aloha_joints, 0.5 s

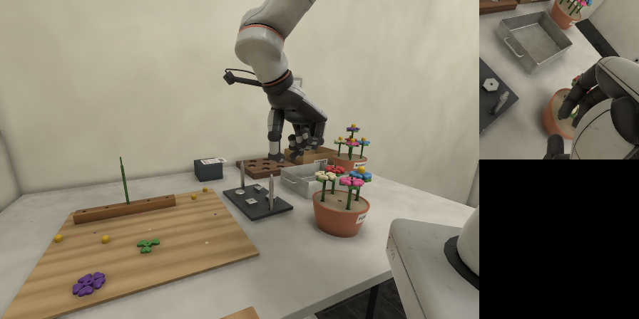R joints 20 2 128 -60 73 98, 386 -249 203, 0 5 -100, -45 -89 -5, 13, tips 25 42 155, 25 92 157, 8 62 105, -14 57 93, -30 56 84. Torso joints 582. Base. Camera 290 298 365, 37 -89 -27, -92 -38 -1
[0.350, 0.031, 2.239, -1.039, 1.275, 1.715, 0.10, 0.025, 0.042, 0.155, 0.025, 0.092, 0.157, 0.008, 0.062, 0.105, -0.014, 0.057, 0.093, -0.030, 0.056, 0.084, 0.582, 0.000, 0.000, 0.000]

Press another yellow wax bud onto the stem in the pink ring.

[0.151, 0.198, 2.035, -1.033, 1.312, 1.705, 0.10, 0.025, 0.042, 0.155, 0.025, 0.091, 0.157, 0.008, 0.062, 0.105, -0.014, 0.057, 0.093, -0.029, 0.056, 0.085, 0.582, 0.000, 0.000, 0.000]
